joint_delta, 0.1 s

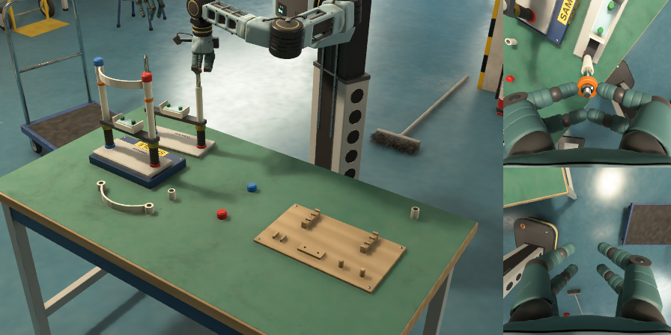R joints 115 84 -107 91 93 -97 80, 429 -500 1050, 0 0 -100, 29 -96 0, 29, tips 18 -23 131, 19 23 131, -19 23 131, -19 -22 131. L joints 86 25 -82 96 -94 97 -53, 461 49 1015, 1 0 -100, -55 -83 0, 19, tips 18 17 108, 19 -17 108, -19 -8 103, -19 8 103. Torso joints 728. Base. Camera 1188 1710 1787, -40 -75 -52, -88 47 0

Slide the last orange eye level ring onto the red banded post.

R500500500500500500500501i500500500m500500500r500500500 L472504479503472470498485t500493496i500511494m500500500r500500500 B500500500
